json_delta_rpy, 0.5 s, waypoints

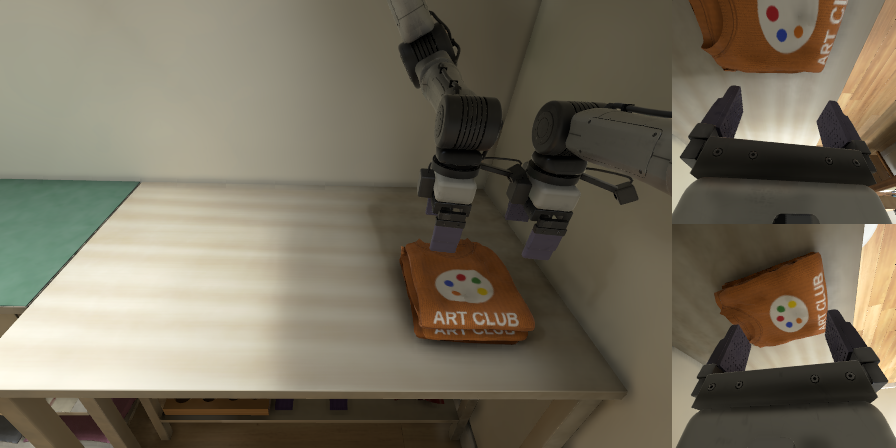R 338 -80 974, 0 1 -100, -23 -97 -1, 94. L 200 -53 973, -1 0 -100, -24 -97 0, 94. Base. Camera -31 -514 1308, 10 81 -57, 99 -10 3

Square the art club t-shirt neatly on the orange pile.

{"right": {"position": {"x": -0.3, "y": 0.0, "z": -0.2}}, "left": {"position": {"x": 0.1, "y": -0.3, "z": -0.2}}, "base": {"forward": 0.0, "left": 0.2, "turn_left": -9.9}}
